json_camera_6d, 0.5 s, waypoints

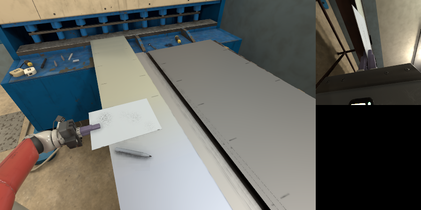R -238 89 659, 94 -25 24, -2 -74 -67, 1. Camera 506, -2 -74 -67
{"arm": {"position": [-0.238, 0.089, 0.659], "rotation": [-0.348, -0.620, 0.703, -0.023, -0.744, -0.668], "gripper": 0.001}}

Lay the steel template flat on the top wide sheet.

{"arm": {"position": [-0.239, 0.020, 0.597], "rotation": [-0.349, -0.623, 0.700, -0.035, -0.738, -0.674], "gripper": 0.000}}
